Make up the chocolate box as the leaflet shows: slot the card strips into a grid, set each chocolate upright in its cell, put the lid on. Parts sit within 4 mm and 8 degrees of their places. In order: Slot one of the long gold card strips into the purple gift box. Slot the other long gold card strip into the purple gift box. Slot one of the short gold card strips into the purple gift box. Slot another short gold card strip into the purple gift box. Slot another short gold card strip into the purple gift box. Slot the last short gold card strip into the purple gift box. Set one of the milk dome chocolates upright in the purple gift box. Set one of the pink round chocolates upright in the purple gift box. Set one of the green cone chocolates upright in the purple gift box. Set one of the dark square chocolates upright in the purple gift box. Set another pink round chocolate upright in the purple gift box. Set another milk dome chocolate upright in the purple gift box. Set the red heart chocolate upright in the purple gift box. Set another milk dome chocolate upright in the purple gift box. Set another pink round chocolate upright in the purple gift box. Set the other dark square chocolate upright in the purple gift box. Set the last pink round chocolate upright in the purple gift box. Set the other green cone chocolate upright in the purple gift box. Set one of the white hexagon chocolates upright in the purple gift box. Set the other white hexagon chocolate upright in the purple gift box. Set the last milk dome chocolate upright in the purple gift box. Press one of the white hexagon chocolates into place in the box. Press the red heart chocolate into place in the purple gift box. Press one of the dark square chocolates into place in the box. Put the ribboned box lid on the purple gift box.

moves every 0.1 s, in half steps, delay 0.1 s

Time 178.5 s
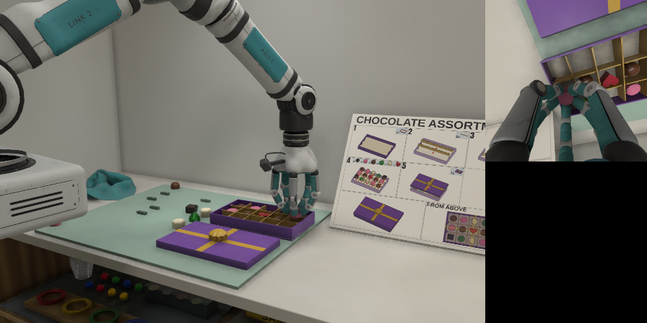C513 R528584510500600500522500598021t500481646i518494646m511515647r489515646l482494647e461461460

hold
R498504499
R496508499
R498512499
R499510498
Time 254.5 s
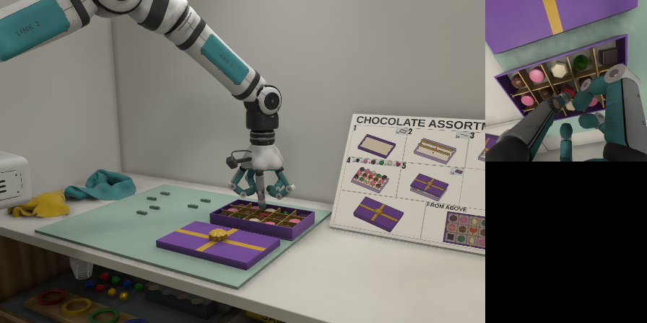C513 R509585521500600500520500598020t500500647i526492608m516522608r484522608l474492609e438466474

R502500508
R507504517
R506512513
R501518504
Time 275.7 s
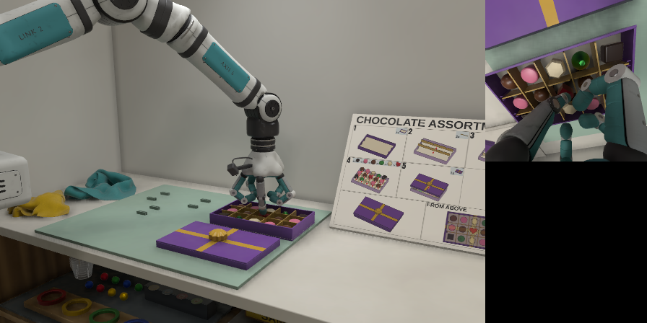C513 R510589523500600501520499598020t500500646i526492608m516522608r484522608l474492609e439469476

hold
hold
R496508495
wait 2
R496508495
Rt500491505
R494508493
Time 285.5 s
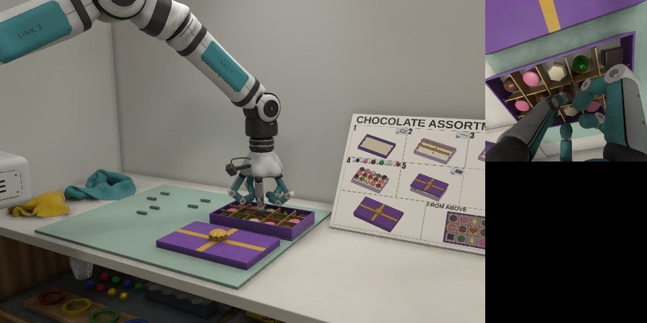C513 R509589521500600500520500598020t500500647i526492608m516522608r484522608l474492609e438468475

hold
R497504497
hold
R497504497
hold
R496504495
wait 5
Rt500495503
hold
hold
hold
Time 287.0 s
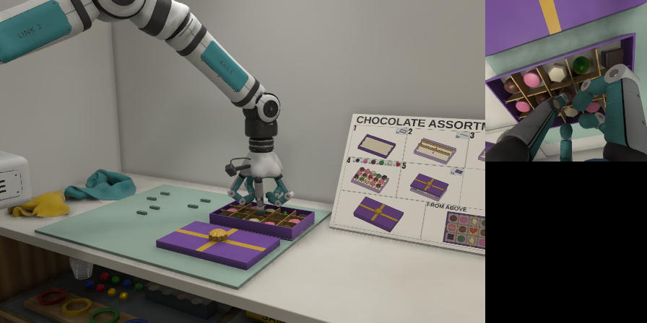C513 R509589521500600500520500598020t500500647i526492608m516522608r484522608l474492609e438468475

Rt500494503
hold
Rt500493503
R497500497
R497494497t500494503
R497490497
R499484498t500498501
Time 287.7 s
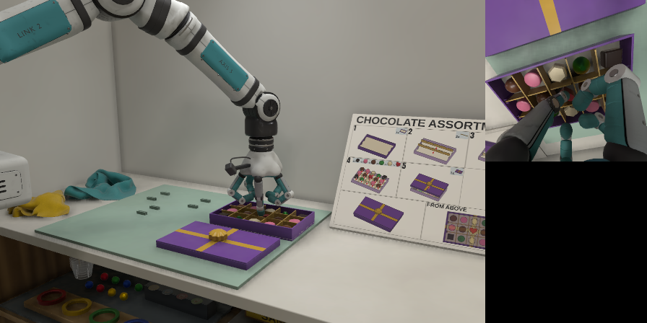C513 R508588521500600500520500598023t500495649i526492608m516522608r484522608l474492609e438467475

R501482498t500503498
R504480499t500505497
R502484499t500504498
hold
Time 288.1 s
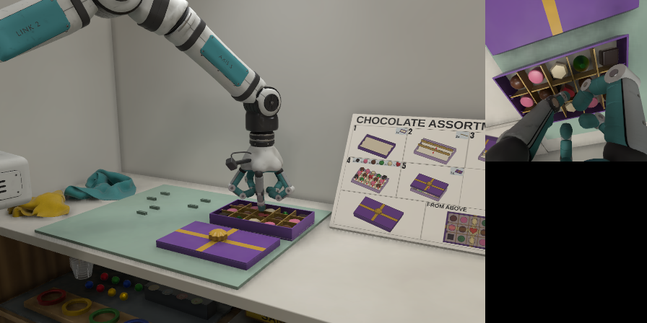C513 R509585521500600500520500598021t500499647i526492608m516522608r484522608l474492609e438465474

hold
R499498498
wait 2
R508494498
R520490497
R548492493
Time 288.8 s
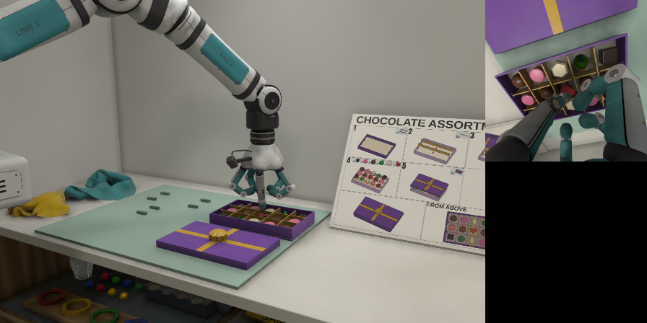C513 R510584521500600500520500598020t500500647i526492608m516522608r484522608l474492609e438466474

R574498490
R591502490
R587500491
R560500492
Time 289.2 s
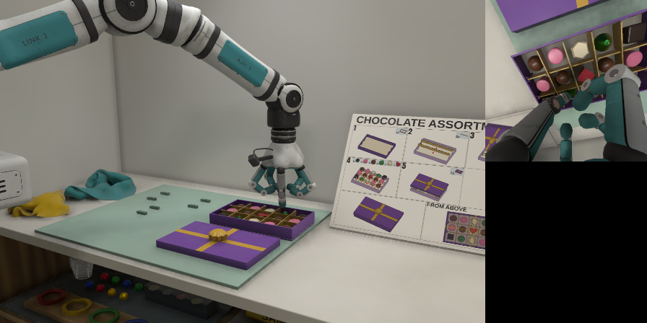C513 R527584519499600500520500598020t500500647i526492608m516522608r484522608l474492609e446481473

R530500496
R510500497
hold
R499498498
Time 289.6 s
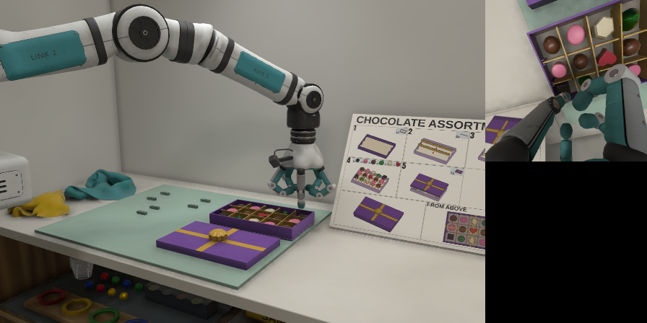C513 R533584519499600500520500598020t500500647i526492608m516522608r484522608l474492609e448487473

hold
R499498498
R508500492
R515506486
R511514489
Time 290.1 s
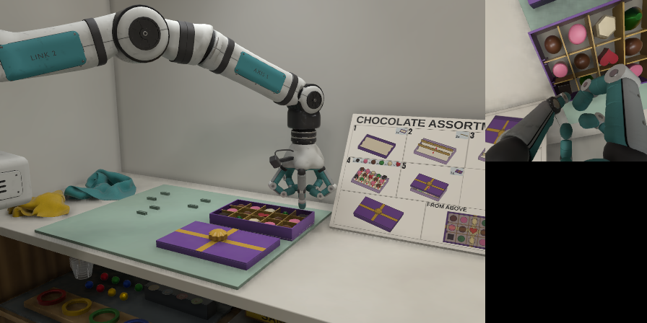C513 R534584518500600500520500598020t500500647i526492608m516522608r484522608l474492609e449489472

R501518496
R498514499
R498510499
R498508499
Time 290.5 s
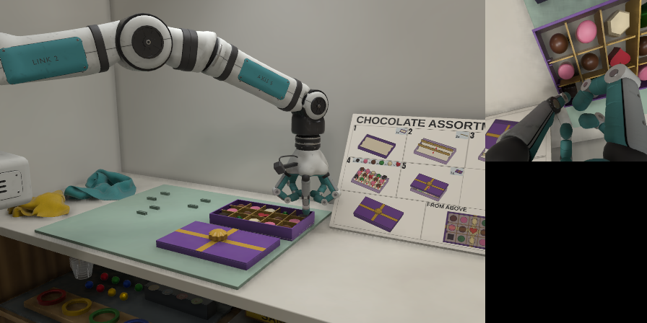C513 R535588517500600500520500598020t500500647i526492608m516522608r484522608l474492609e450491472

R498506499
R498504499
R496504501
hold
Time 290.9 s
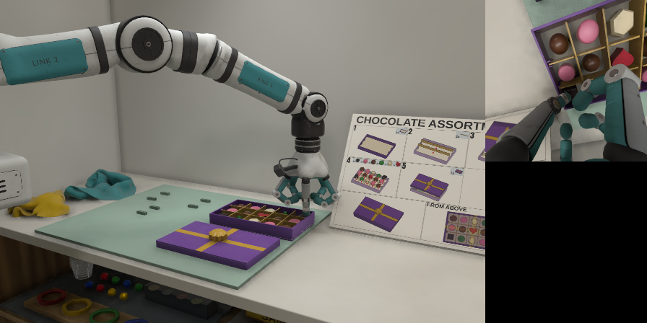C513 R535589517500600500520500598020t500501646i526492608m516522608r484522608l474492609e450492472

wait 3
Rt500498501
R496502499
R494502502t500497501
hold
Rt500497502
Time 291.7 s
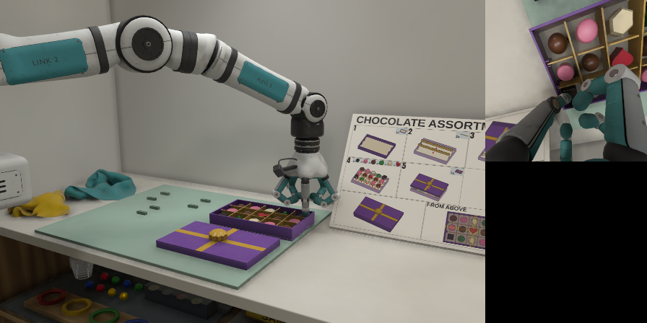C513 R535589517500600500520500598020t500501646i526492608m516522608r484522608l474492609e450491473

hold
R494502500t500497502
hold
Rt500496502
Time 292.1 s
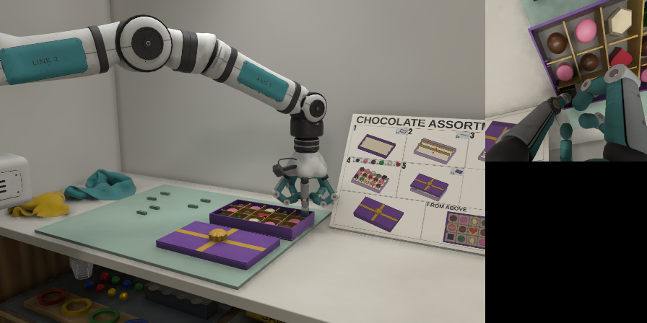C513 R535589517500600500520500598020t500501646i526492608m516522608r484522608l474492609e450491473

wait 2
Rt500496502
R494504500
hold
Rt500496502
hold
R494504500
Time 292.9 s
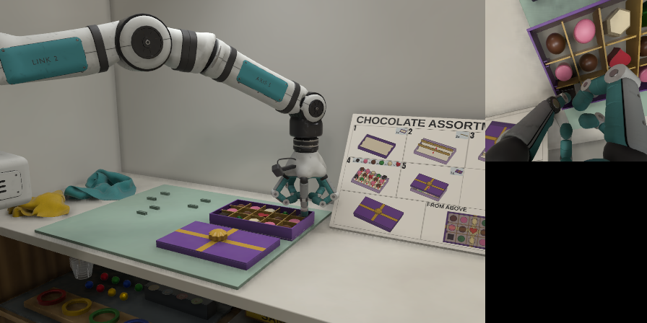C513 R535589518500600500520500598020t500500646i526492608m516522608r484522608l474492609e450491473

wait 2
Rt500496502
R496504499
hold
R494504500t500496503
hold
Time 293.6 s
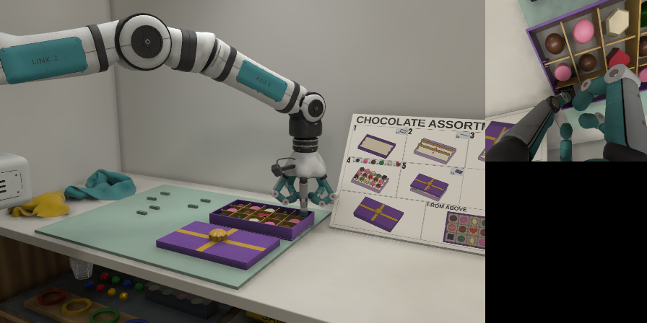C513 R534589518500600500520500598020t500500646i526492608m516522608r484522608l474492609e449490473

R494504500
Rt500497501
Rt500498501
Rt500497501
R494504500t500495502
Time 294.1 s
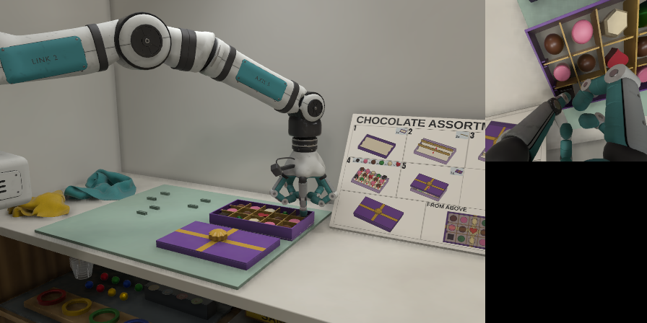C513 R534589518500600500520500598020t500500647i526492608m516522608r484522608l474492609e449490473

hold
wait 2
R496504499t500497502
R494504500
Rt500497501
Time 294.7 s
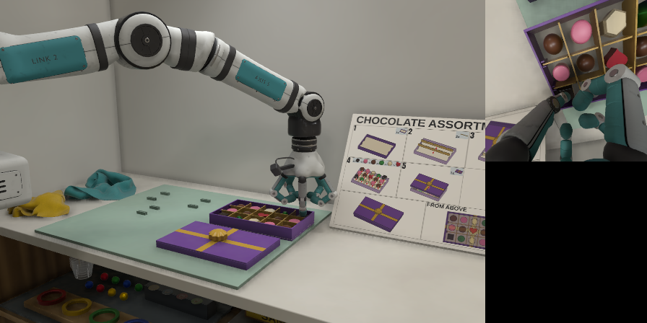C513 R534588518500600500520500598020t500499647i526492608m516522608r484522608l474492609e449490473

Rt500497501
hold
R496504499t500498501
hold
R494504500
hold
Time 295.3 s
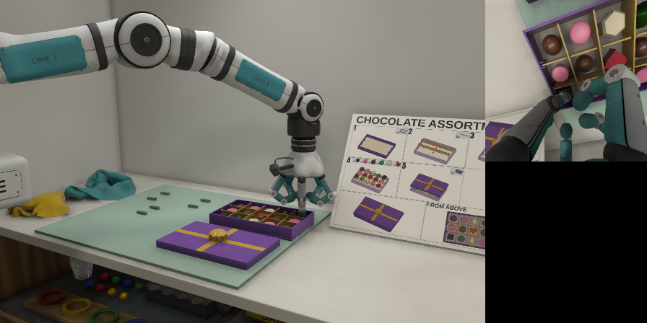C513 R533589518500600500520500598020t500499646i526492608m516522608r484522608l474492609e449490473

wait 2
R496504499
Rt500498502
R496504501
hold
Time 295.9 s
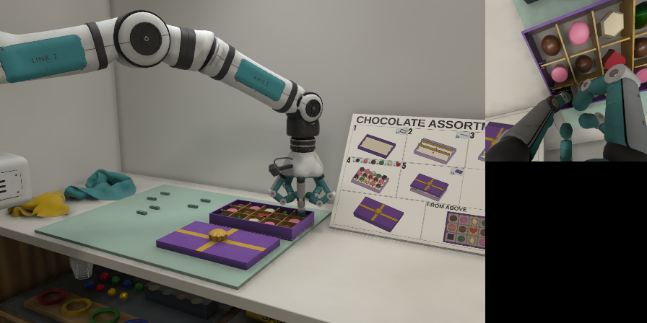C513 R533589519500600500520500598020t500500646i526492608m516522608r484522608l474492609e449489473

R496504499
R496504499t500496502
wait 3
R496498499t500496502
R496492499t500495502
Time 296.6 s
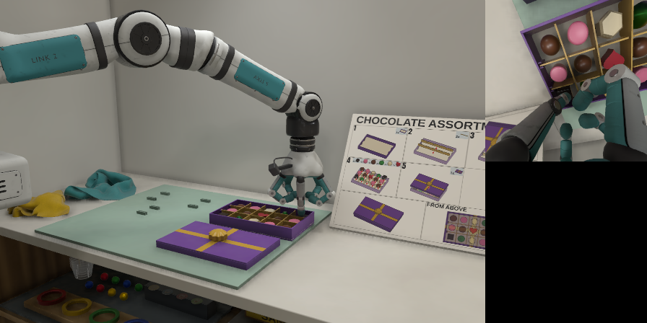C513 R533589519500600500520500598020t500500647i526492608m516522608r484522608l474492609e449489474

R498488499t500495502
R501482498t500499500
R501480498t500503498
R499482498t500504498
